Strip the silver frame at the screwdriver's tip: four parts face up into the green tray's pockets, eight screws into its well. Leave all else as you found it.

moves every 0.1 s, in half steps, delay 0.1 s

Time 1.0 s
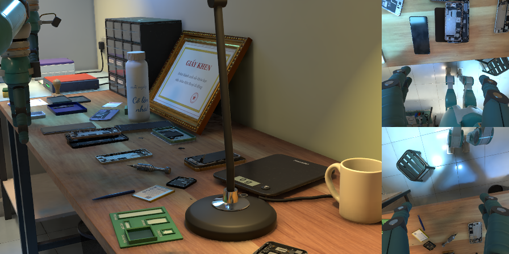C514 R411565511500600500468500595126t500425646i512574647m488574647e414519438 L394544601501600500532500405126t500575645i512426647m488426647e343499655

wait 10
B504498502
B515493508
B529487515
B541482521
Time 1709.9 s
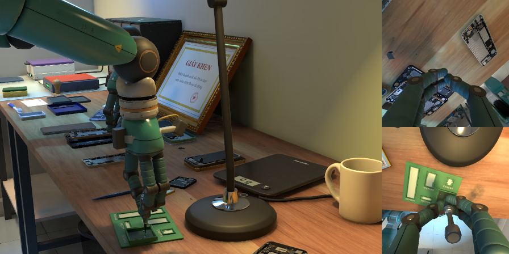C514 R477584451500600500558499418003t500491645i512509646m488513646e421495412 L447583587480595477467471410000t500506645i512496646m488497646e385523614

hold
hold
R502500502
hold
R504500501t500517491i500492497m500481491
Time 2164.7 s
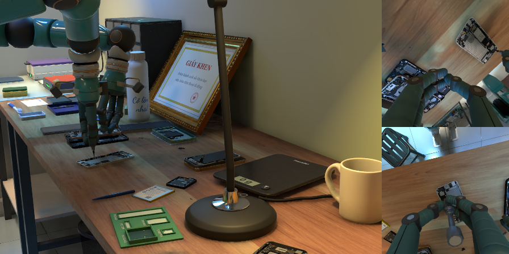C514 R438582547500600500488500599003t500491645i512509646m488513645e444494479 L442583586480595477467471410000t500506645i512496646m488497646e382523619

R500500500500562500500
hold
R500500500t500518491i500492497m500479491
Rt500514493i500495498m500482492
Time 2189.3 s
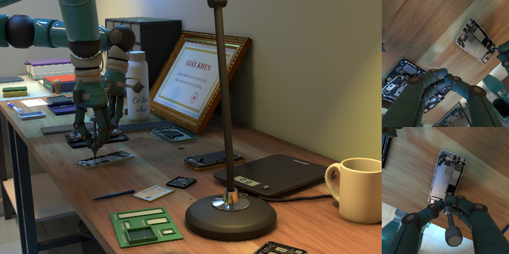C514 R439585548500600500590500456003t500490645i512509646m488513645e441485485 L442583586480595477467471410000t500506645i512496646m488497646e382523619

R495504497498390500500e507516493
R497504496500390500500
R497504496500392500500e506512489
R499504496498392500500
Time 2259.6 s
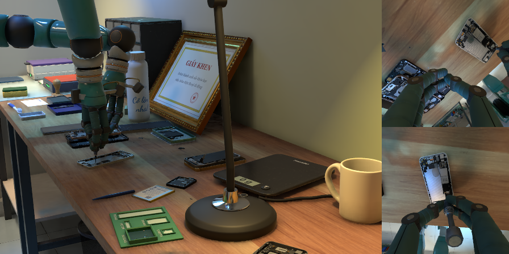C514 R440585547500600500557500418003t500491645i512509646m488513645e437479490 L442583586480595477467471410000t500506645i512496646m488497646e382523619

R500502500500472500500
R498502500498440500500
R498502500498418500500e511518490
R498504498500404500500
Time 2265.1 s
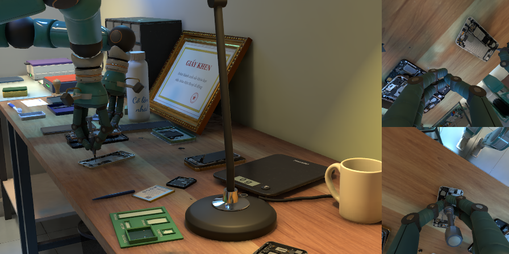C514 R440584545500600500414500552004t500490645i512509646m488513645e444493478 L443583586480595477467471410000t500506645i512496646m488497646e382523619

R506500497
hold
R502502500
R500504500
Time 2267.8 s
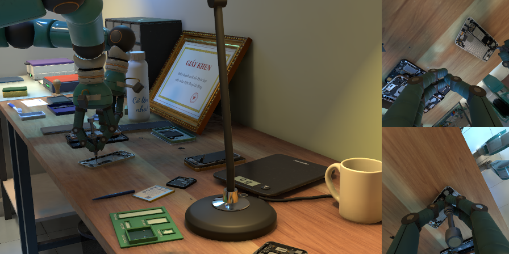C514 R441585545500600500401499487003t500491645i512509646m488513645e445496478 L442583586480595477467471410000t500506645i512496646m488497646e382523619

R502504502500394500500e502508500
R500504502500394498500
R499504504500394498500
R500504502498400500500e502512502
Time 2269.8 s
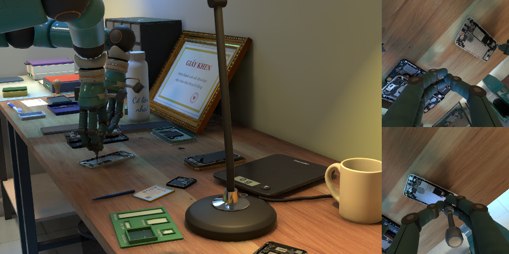C514 R441585546500600500471500404003t500491645i512509646m488513645e446499477 L442583586480595477467471410000t500506645i512496646m488497646e382523619

R500496502t500515493i500494498m500482492
R500500502t500514494i500495498
R500502500
R500504500
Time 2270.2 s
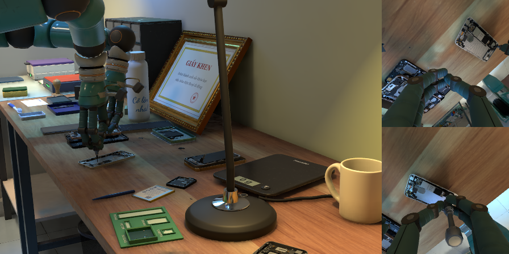C514 R442584547500600500471500404004t500490645i512509646m488513645e446498477 L443583586480595477467471410000t500506645i512496646m488497646e382523619

R500504500
R500504500
R500506500
Rt500517492i500493497m500481492
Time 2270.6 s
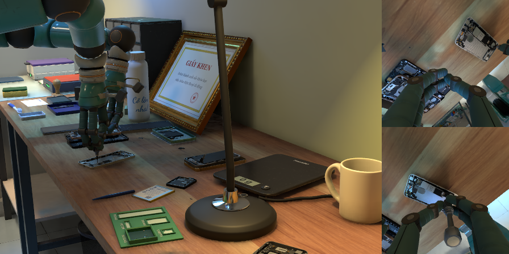C514 R442585547500600500471500404004t500490645i512509646m488513645e446499477 L442583586480595477467471410000t500506645i512496646m488497646e382523619

Rt500519490i500491496m500479490
Rt500521488i500489495m500478489
Rt500521489
Ri500490496
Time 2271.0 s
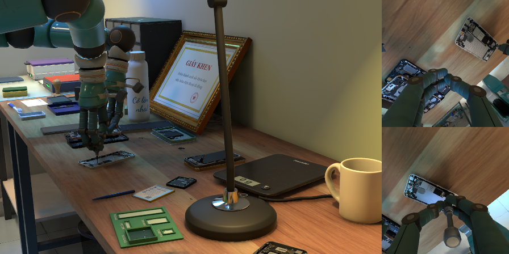C514 R442585547500600500471500404003t500491645i512509646m488513645e446499477 L442583586480595477467471410000t500506645i512496646m488497646e382523619

hold
hold
hold
hold
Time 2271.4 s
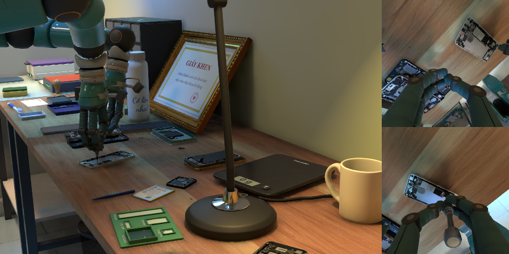C514 R442585547500600500471500404003t500491645i512509646m488513645e446499477 L442583586480595477467471410000t500506645i512496646m488497646e382523619

hold
hold
hold
hold
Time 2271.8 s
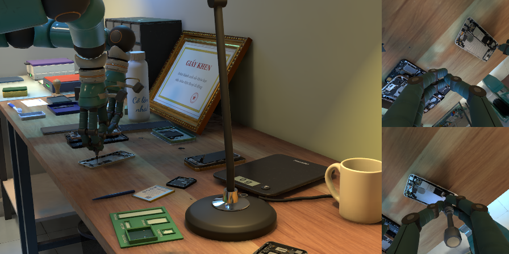C514 R442585547500600500471500404003t500491645i512509646m488513645e446499477 L442583586480595477467471410000t500506645i512496646m488497646e382523619

hold
R500502500
hold
R500500500
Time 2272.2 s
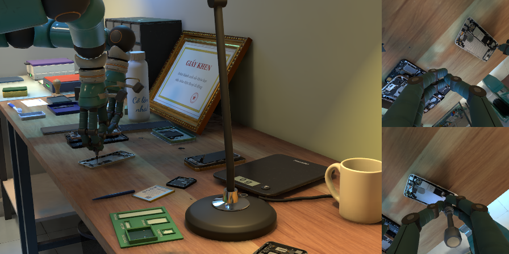C514 R441585547500600500471500404003t500491645i512509646m488513645e446499477 L442583586480595477467471410000t500506645i512496646m488497646e382523619

R500498500
R500496500t500518491i500492497m500480491
R500492500t500514493i500495498m500483492
R500488500
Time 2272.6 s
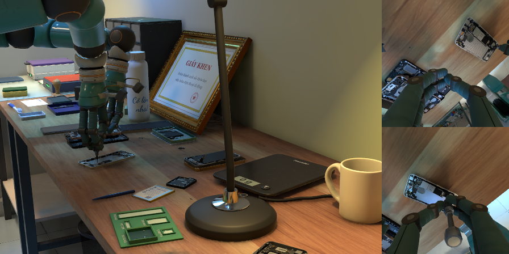C514 R442585547500600500471500404003t500491645i512509646m488513645e446499477 L443583586480595477467471410000t500506645i512496646m488497646e382523619

R500488500500506500500
R500492498500542500500e498490500
R502496498500580500500e498486498
R502500498500598500500t500515492i500494497m500482492
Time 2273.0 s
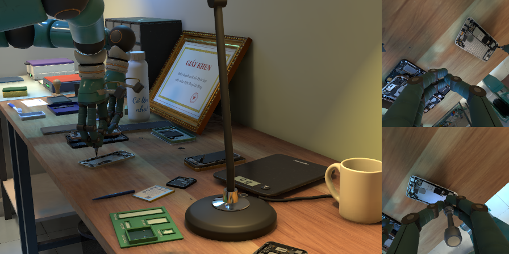C514 R441582546500600500452500412004t500490645i512509646m488513645e445496477 L443583586480595477467471410000t500506645i512496646m488497646e382523619

R499502496500602500500t500518491i500492497m500480491e500492500
R499500496500604500500t500520490i500490496m500479490e498488500
R497498496502602500500t500521489m500478490
R498500498502602500500e496488501
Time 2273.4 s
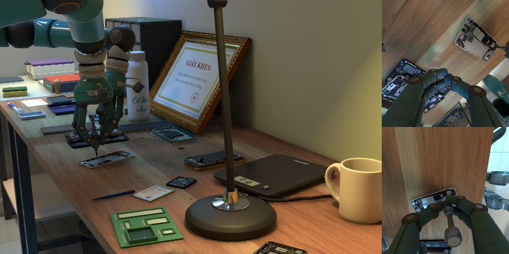C514 R442582546500600499408500460003t500490645i512509646m488513645e445495477 L443583586480595477467471410000t500506645i512496646m488497646e382523619

R498502498500602500500
R496498499500604502500e495486507
R496500499500602502500
R498498500500602500500
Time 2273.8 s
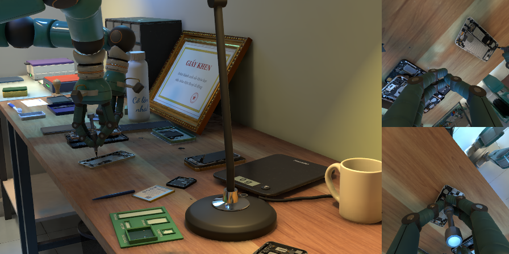C514 R441583545500600500406500534003t500491645i512509646m488513645e444493478 L443583586480595477467471410000t500506645i512496646m488497646e382523619

R498498500500602500500e495484507
R496500501502604500500
R496500503502604500500
R496504503500602500500e494486511
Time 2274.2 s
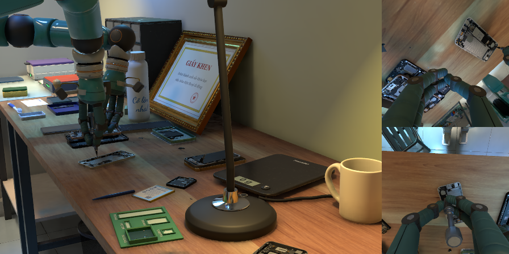C514 R440582545500600500455500589003t500491645i512509646m488513645e443490479 L443582586480595477467472410000t500506645i512496646m488497646e382522618

R499498504500596500500
R500498502500560500500
R500498500500522500500
R500500498500504500500t500518491i500492497m500479491
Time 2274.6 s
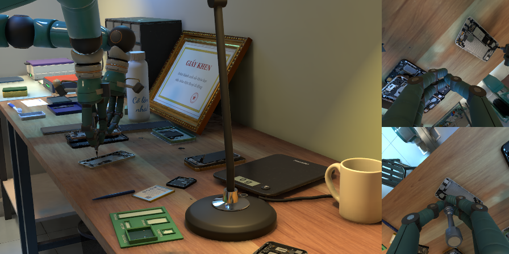C514 R440582546500600500516500599003t500491645i512509646m488513645e442488481 L442583586480595477467471410000t500506645i512496646m488497646e382523619

Rt500514493i500495498m500483492
R500500500
hold
hold
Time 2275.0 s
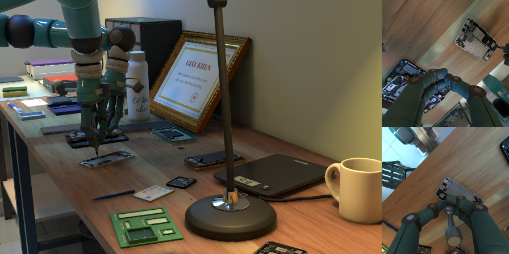C514 R440583546500600500518500598004t500490645i512509646m488513645e442487481 L443583586480595477467471410000t500506645i512496646m488497646e382523619

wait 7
R500500502500544500500
R501500504502588500500e493486509
R499500504502606500500t500515492i500494497m500482492
R499498504500606500500t500518491i500492497m500480491e490480514
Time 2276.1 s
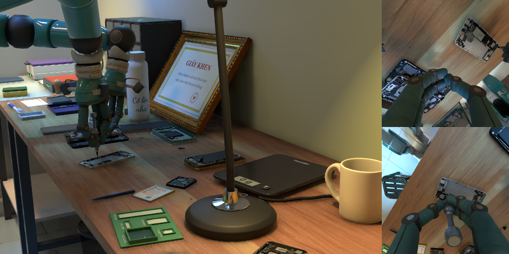C514 R440583546500600500556500583004t500490645i512509646m488513645e441486482 L443583586480595477467471410000t500506645i512496646m488497646e382523619

R501498504500606502500t500520490i500490496m500479490
R503500504502608500500t500521489m500478490e490480512
R502502502502608500500i500490495m500478489
R502498502500606500500e487478518
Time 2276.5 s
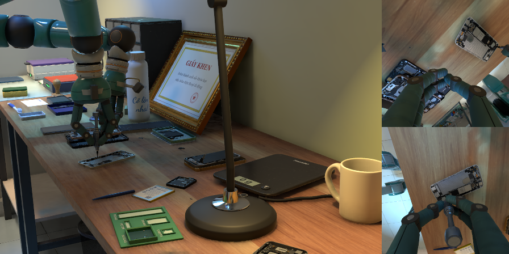C514 R440583547500600500596500529003t500491645i512509646m488513645e440483484 L443583586480595477467471410000t500506645i512496646m488497646e382523619

R502498502500606502500
R505498503502606500500
R504500501502608500500e485480519
R504500499502600500500
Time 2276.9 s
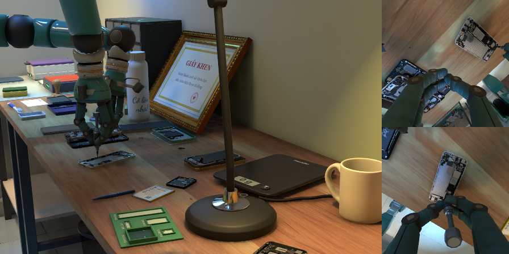C514 R441583547500600500583500444003t500491645i512509646m488513645e437478489 L443583586480595477467471410000t500506645i512496646m488497646e382523619

R502504500500562500500
R500508498500524500500
R498512498t500518491i500492497m500480491
R498510500t500514493i500495498m500483492
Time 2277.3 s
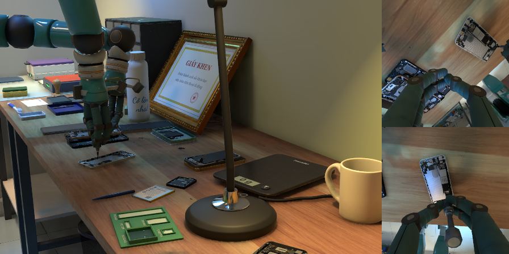C514 R441584547500600500555500417003t500491645i512509646m488513645e436477490 L443583586480595477467471410000t500506645i512496646m488497646e382523619

R500506500
R500504500
R500504500
R500504500
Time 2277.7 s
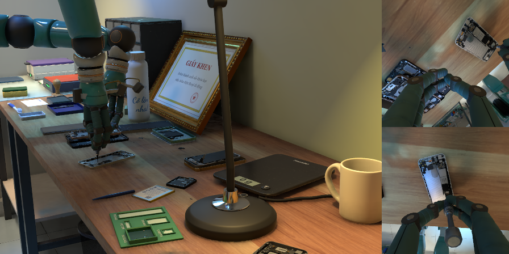C514 R441585547500600500556500417004t500490645i512509646m488513645e436477491 L443583586480595477467471410000t500506645i512496646m488497646e382523619

hold
hold
Rt500517492i500493498m500481492
Rt500519490i500491496m500480490
